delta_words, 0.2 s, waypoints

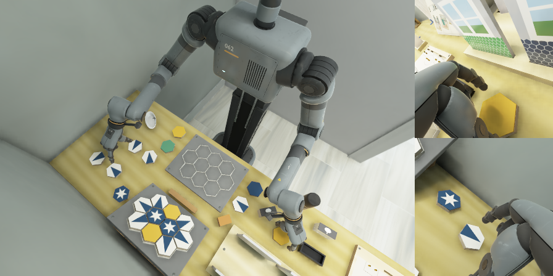R -367 816 359, 0 100 0, -59 0 -81, 71, tips 17 -13 122, 29 105 123, 6 44 75, -13 40 67. L 348 897 17, -1 100 0, -46 -1 89, 52, tips 17 0 123, 28 -93 125, 6 -44 75, -13 -40 67. Base. Camera 1845, 3 89 46, 100 -3 0

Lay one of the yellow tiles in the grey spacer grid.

R near 1 close 1t500500500i500500500m500500500r500500500 L near 1 tipaway 0 open 1t500500500i500500500m500500500r500500500
